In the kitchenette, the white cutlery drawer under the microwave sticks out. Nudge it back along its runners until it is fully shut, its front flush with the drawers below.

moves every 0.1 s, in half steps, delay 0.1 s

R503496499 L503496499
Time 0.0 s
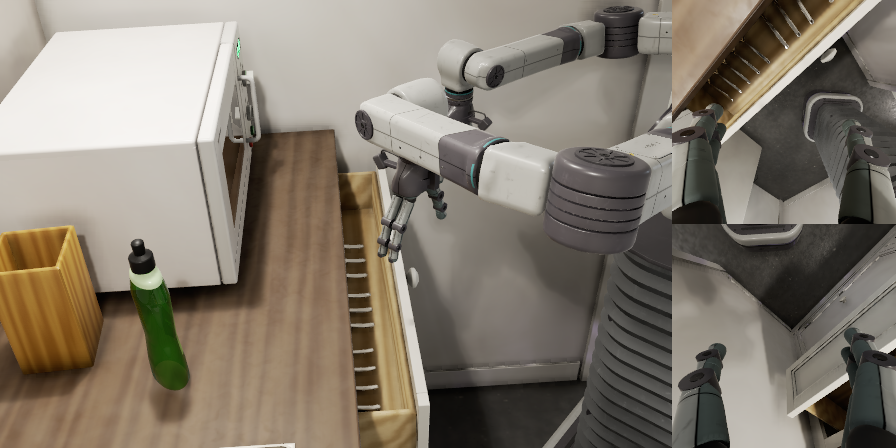C535 R556706595500600500433500426126t500425646i512574647m488574647e647649630 L526684500500600500567500574126t500575645i512426647m488426647e569614417

Le493520501
Le494534495
R504498502 Le491544496
L504498500e489546499
Le492540498
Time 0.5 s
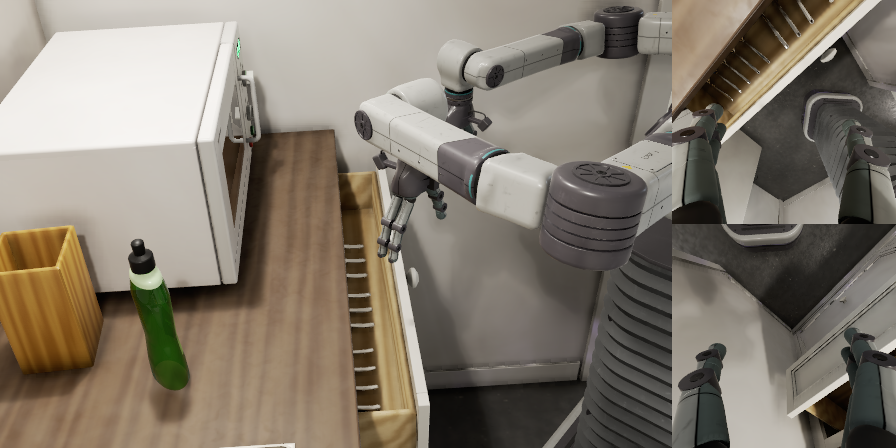C535 R556706595500600500433500426126t500425646i512574647m488574647e647649630 L526683500500600500567500574126t500575645i512426647m488426647e569618416

Le494532499
Le493530501
hold
R503496499 Le495520502
Le496522500
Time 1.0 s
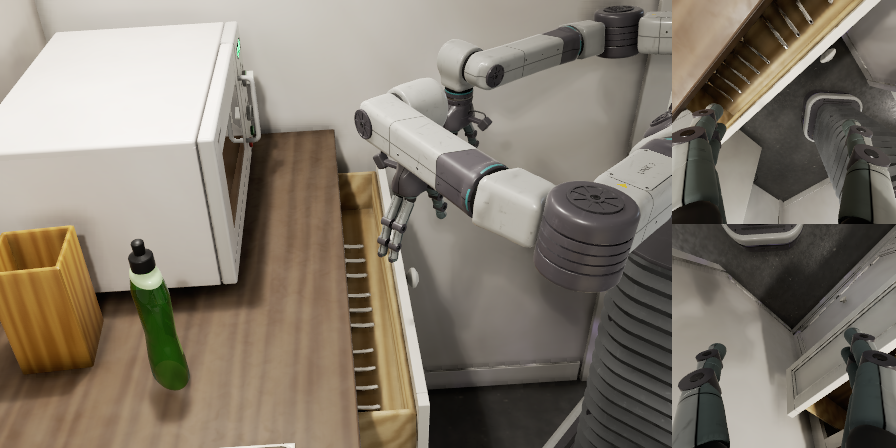C535 R556706595500600500433500426126t500425646i512574647m488574647e647649630 L526683500500600500567500574126t500575645i512426647m488426647e568625415

hold
Le492520503
hold
hold
Le495512502
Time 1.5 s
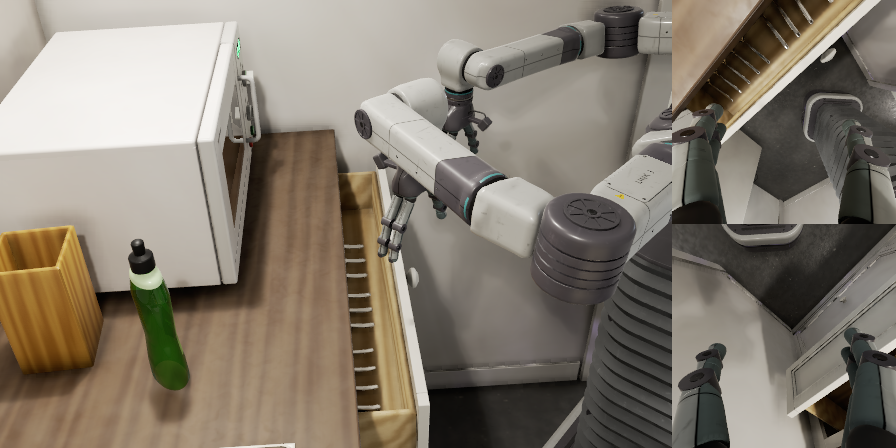C535 R556706595500600500433500426126t500425646i512574647m488574647e647649629 L526684500500600500567500574126t500575645i512426647m488426647e567630415

hold
hold
Re498498495 Le497512503
hold
hold
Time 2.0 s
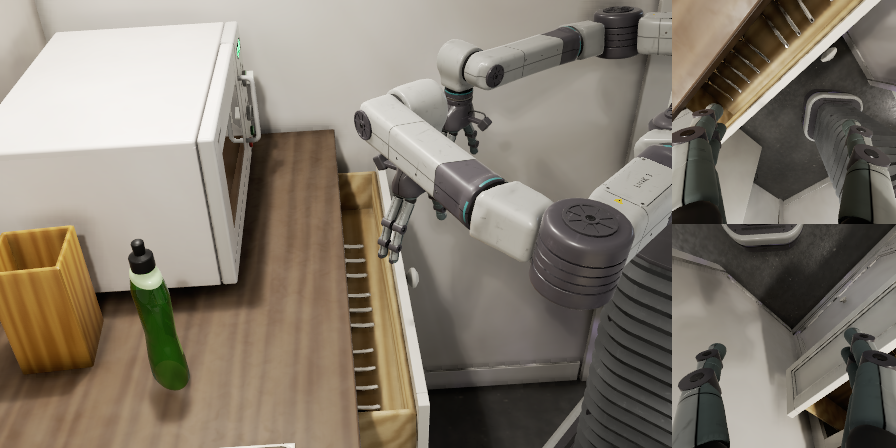C535 R556706595500600500433500426126t500425646i512574647m488574647e647649630 L526684500501600500567500574126t500575645i512426647m488426647e567632415

L509506509498500504500e491510505
L519514520499500506500
L533528535499500511500
L542538543501498516500
L547548546501498518500
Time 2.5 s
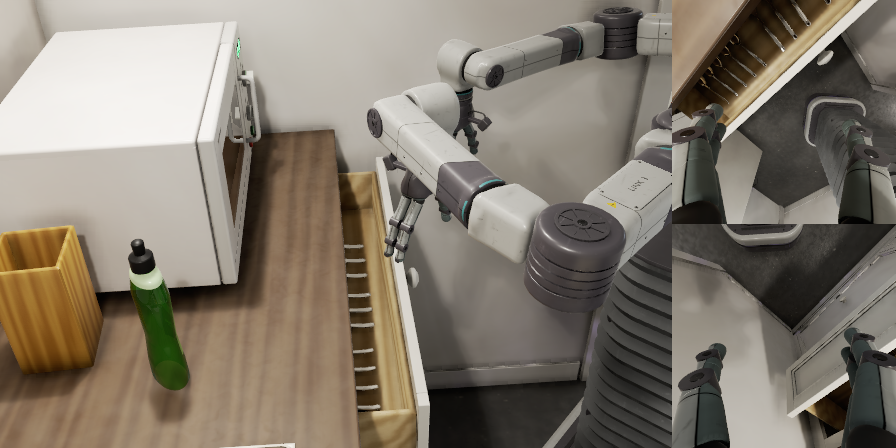C535 R556706595500600500433500426126t500425646i512574647m488574647e647649630 L530688505495600499567504574126t500575645i512426647m488426647e566634416

L547552546501498516500
L544552544503500517500
L542552539503498517500
L541554536503498517500e473508530
L537552534504498515500e472506533
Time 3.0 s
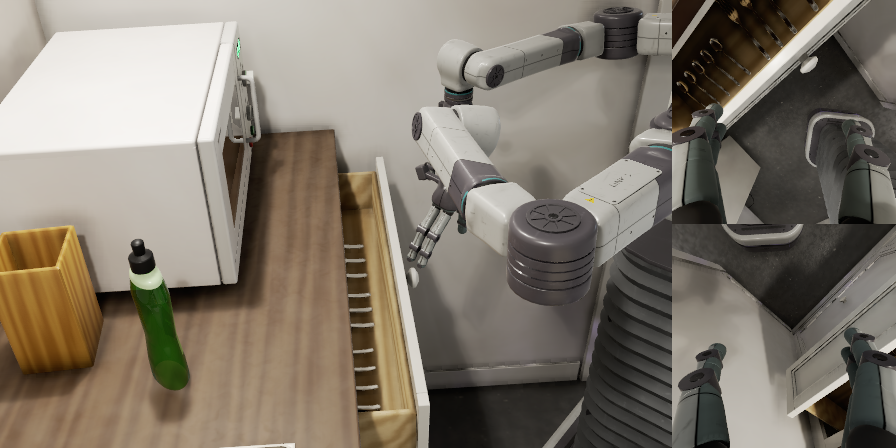C535 R556706595500600500433500426126t500425646i512574647m488574647e647649630 L540702516479598501564513576126t500575645i512426647m488426647e561636422

L534554531506498516500e473506534
L532558530507496519500
L529558529507496519500
L528556526508496517500
L524556524510496518500
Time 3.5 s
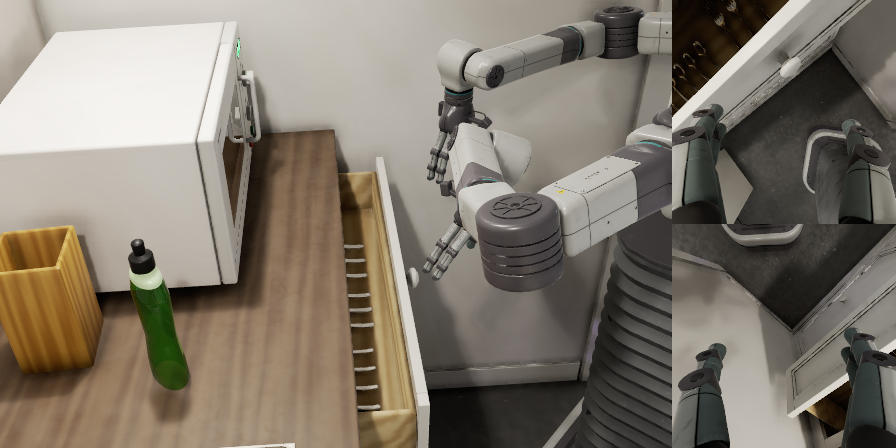C535 R556706595500600500433500426126t500425646i512574647m488574647e647649629 L547718524465594504559519578126t500575645i512426647m488426647e554638431

L519552520510496518500
L514552517511496518500
L507550514511496518500
L500550513515496520500
L495546511517494521500
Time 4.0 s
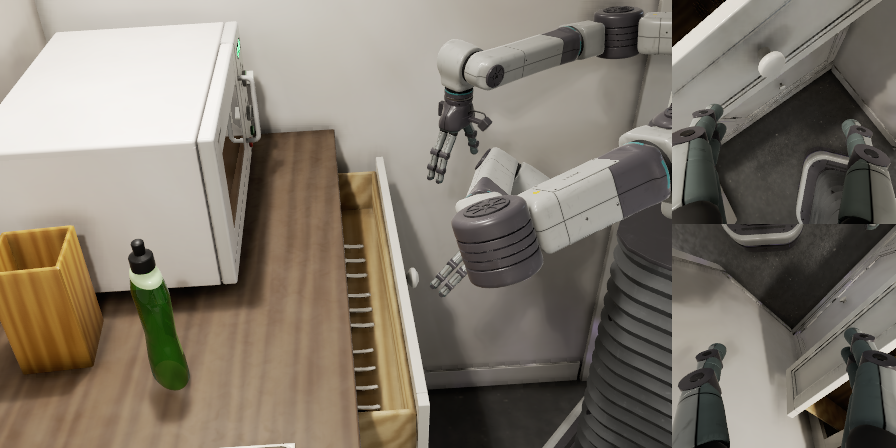C535 R556706595500600500433500426126t500425646i512574647m488574647e647649629 L550732529450586511553520582126t500575645i512426647m488426647e549645440

L488538508518494519500
L482528505519494517500
L486520507516496514500e488494525
L489512506513498510500e473462554
L484502501507498510500e471450555
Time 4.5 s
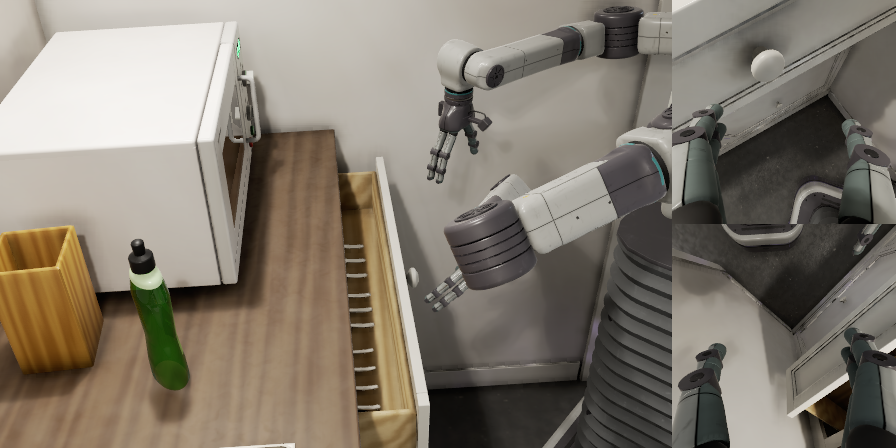C535 R556706595500600500433500426126t500425646i512574647m488574647e647649629 L546741531438575521547515587126t500575645i512426647m488426647e547650445

L487498494e483464532
hold
hold
hold
hold
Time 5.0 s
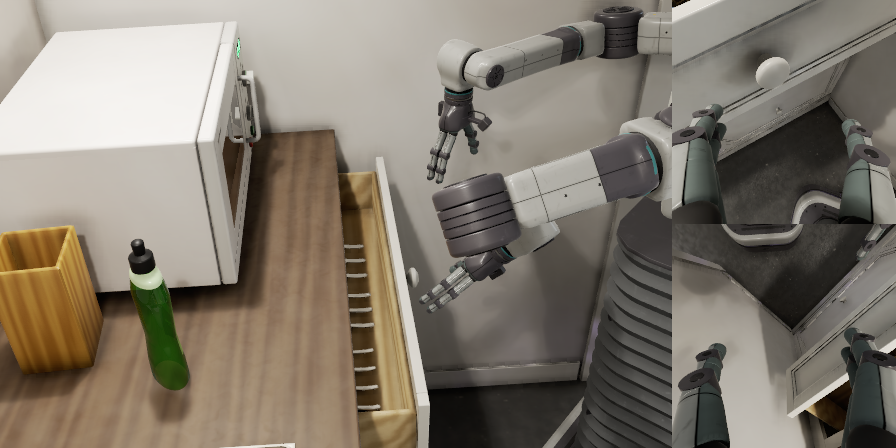C535 R556706595500600500433500426126t500425646i512574647m488574647e647649629 L544741531435573521545515588126t500575645i512426647m488426647e544643452

hold
L505494502
hold
hold
hold
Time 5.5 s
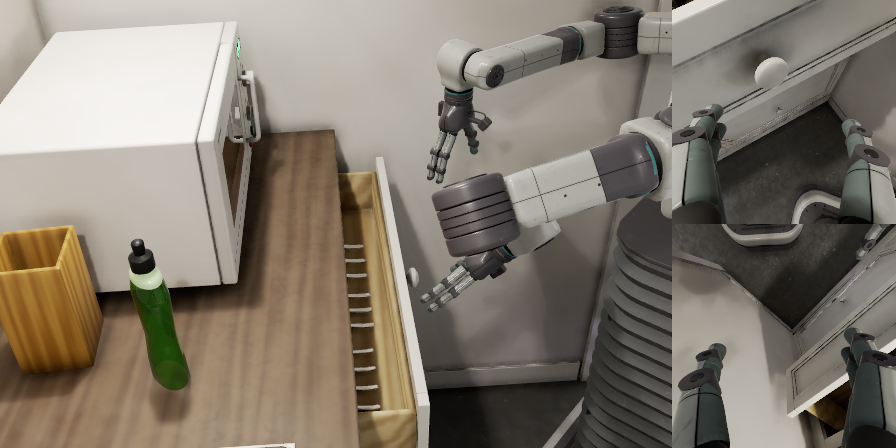C535 R556706595500600500433500426126t500425646i512574647m488574647e647649629 L544740531435573521546515588126t500575645i512426647m488426647e543643452

L487496499
L474496499
L463496499
L459498499
L457496498
L452496498
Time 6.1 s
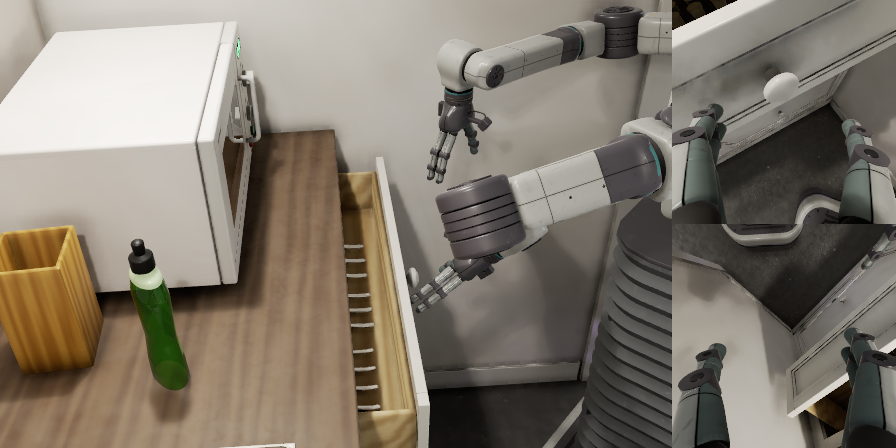C535 R556706595500600500433500426126t500425646i512574647m488574647e647649629 L537740531435573521545515588126t500575645i512426647m488426647e545641449

L436496500
L428496500
L424496498
L427496497i500499500
L433496498
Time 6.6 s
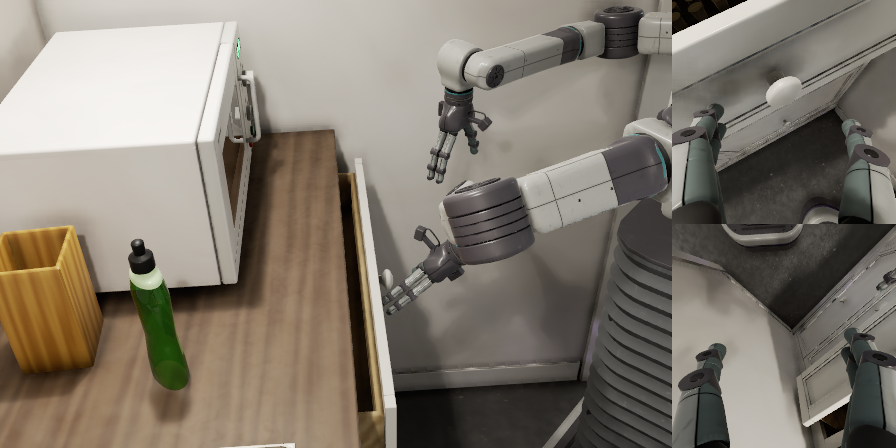C535 R556706595500600500433500426126t500425646i512574647m488574647e647649629 L522740530435573521545515588126t500575645i512427647m488426647e546640444

L439496499e499492502
L445496499e498494504
L453496501i500498499e498496505
L463496499e498496504
L470496499
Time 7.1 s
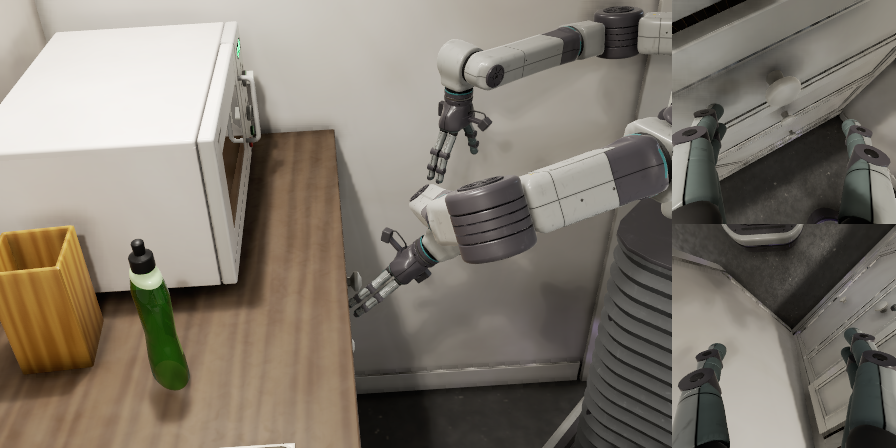C535 R556706595500600500433500426126t500425646i512574647m488574647e647649629 L507741529435573521545515588126t500575645i512426647m488426647e547638443

L481496498i500500499
L487496499i500501500
hold
hold
hold
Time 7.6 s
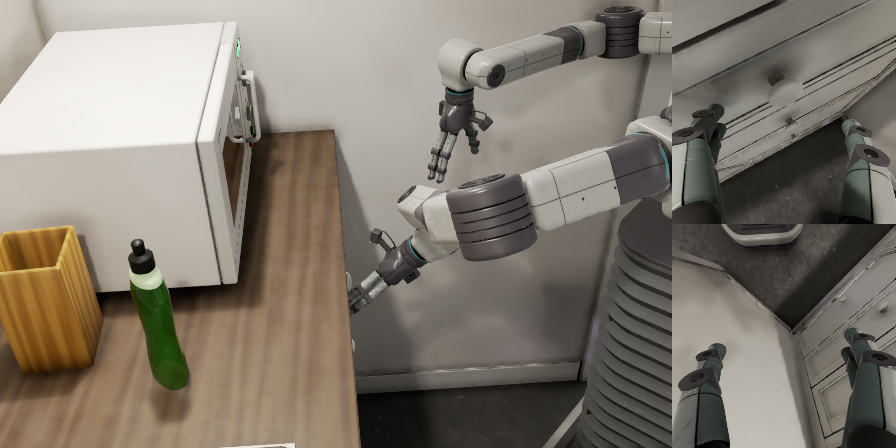C535 R557706595500600500433500426126t500425646i512574647m488574647e647649629 L502740529435573520544515589126t500575645i512427647m488426647e547638444

Li500498500
hold
L505498502
L527498504i500497499
L562498504
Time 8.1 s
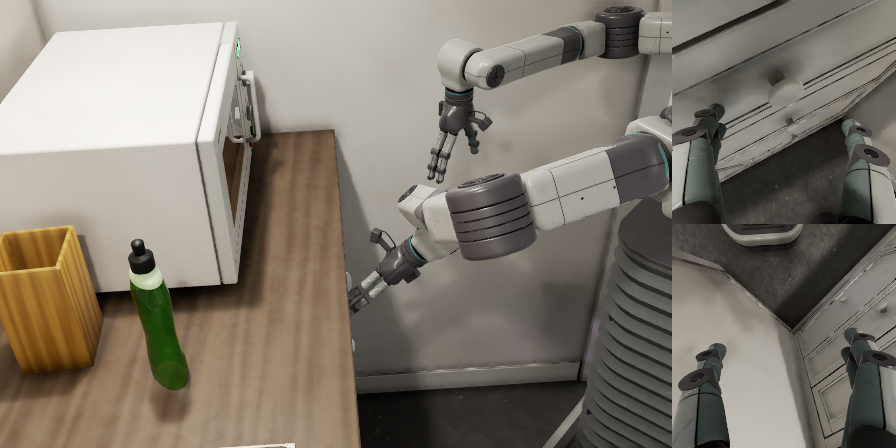C535 R556706595500600500433500426126t500425646i512574647m488574647e647649629 L502740529434573520544515589126t500575645i512427647m488426647e546638444

L596496502i500499500
L615494504i500501500
L619496504e491508520
L604498503e488508525
L578498503e490508526
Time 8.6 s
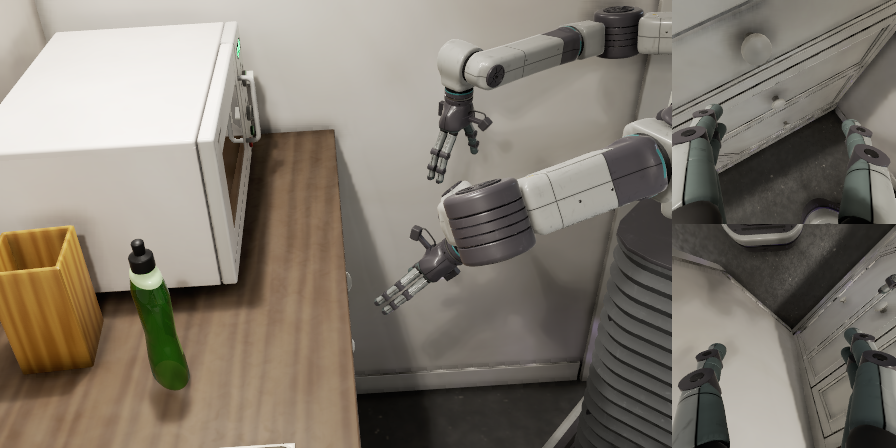C535 R556706595500600500433500426126t500425646i512574647m488574647e647649630 L525740530435573521545515588126t500575645i512426647m488426647e546640445

L550498501
hold
L509498500
hold
hold
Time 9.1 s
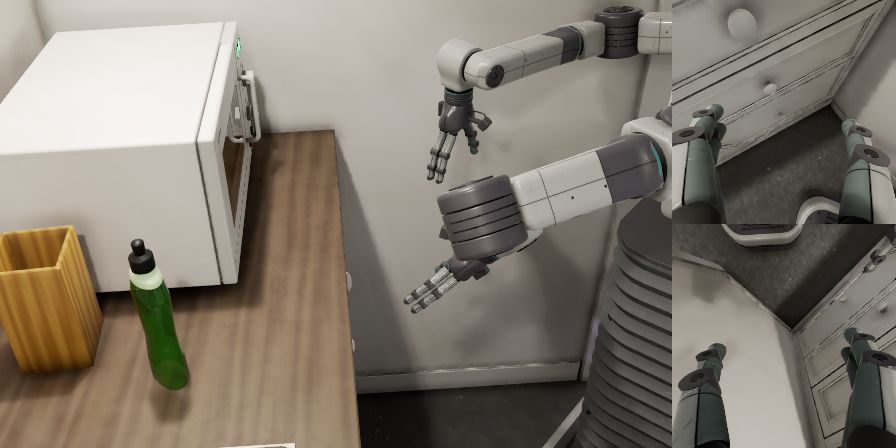C535 R556706595500600500433500426126t500425646i512574647m488574647e647649629 L536740531435573521545515588126t500575645i512426647m488426647e545641448

hold
hold
hold
hold
hold
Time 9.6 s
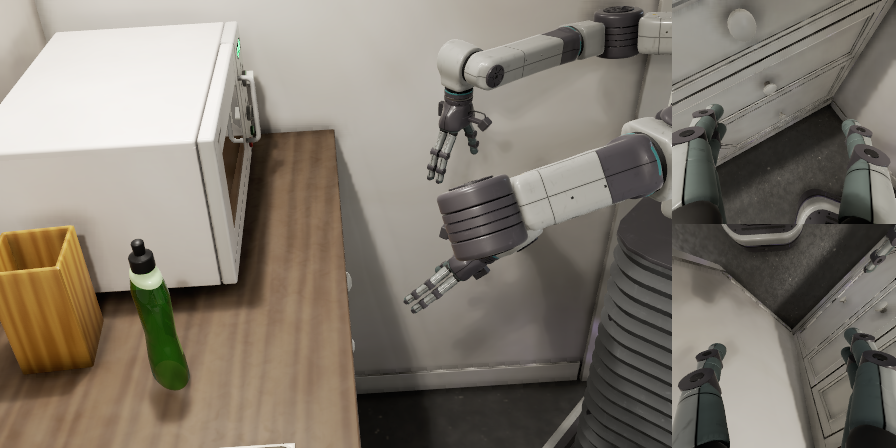C535 R556706595500600500433500426126t500425646i512574647m488574647e647649629 L536740531435573521545515588126t500575645i512426647m488426647e545641448

hold
hold
hold
hold
hold
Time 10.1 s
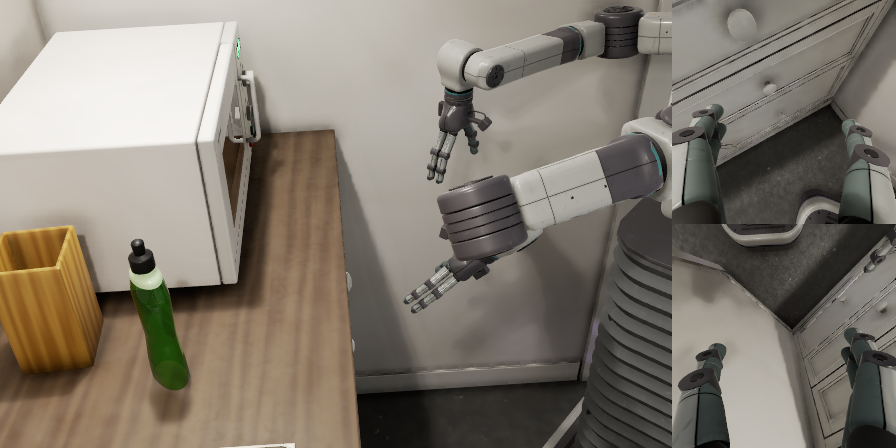C535 R556706595500600500433500426126t500425646i512574647m488574647e647649629 L536740531435573521545515588126t500575645i512426647m488426647e545641448

done
